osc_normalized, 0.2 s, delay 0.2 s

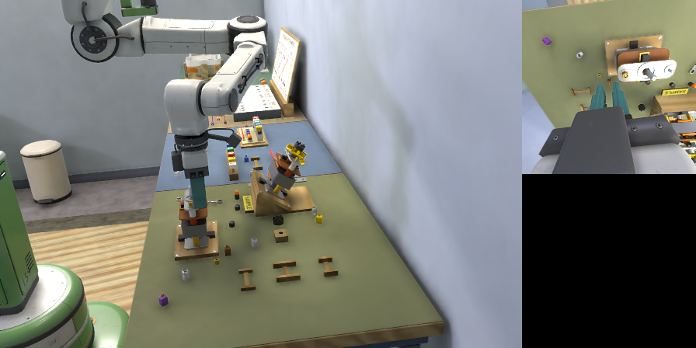R 548 -334 145, 0 0 -100, -9 100 0, 16. Base. Camera 606 -1280 608, 8 91 -40, 99 -11 -6

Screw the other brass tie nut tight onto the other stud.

[0.042, -0.056, -0.120, 0.006, -0.012, 0.205, 0.65, 0.000, 0.000, 0.000]
